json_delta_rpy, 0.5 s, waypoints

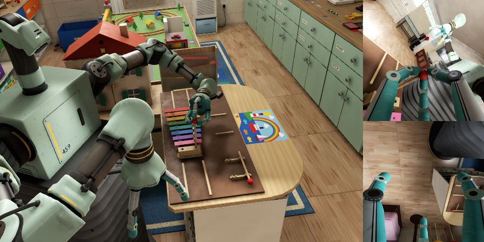R 427 -148 298, 0 0 -100, 0 100 0, 142, tips 0 -82 147, 71 41 147, -71 41 147. L 368 333 183, 11 -99 0, -2 0 100, 18, tips 0 16 146, 15 -9 146, -15 -8 146. Base. Camera 701 -541 863, -33 74 -59, 93 35 -7

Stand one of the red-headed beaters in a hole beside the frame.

{"right": {"position": {"x": -0.1, "y": 0.1, "z": 0.1}, "rotation": {"roll": 0.1, "pitch": -0.1, "yaw": 0.0}}, "left": {"position": {"x": 0.2, "y": 0.4, "z": -1.2}, "rotation": {"roll": 0.1, "pitch": 0.0, "yaw": 0.0}, "grip": 0.23, "thumb": {"thumb_x": 0.0, "thumb_y": 8.6, "thumb_z": -0.2}, "index": {"index_x": 5.8, "index_y": -3.4, "index_z": -0.1}, "middle": {"middle_x": -5.9, "middle_y": -3.4, "middle_z": -0.1}}}
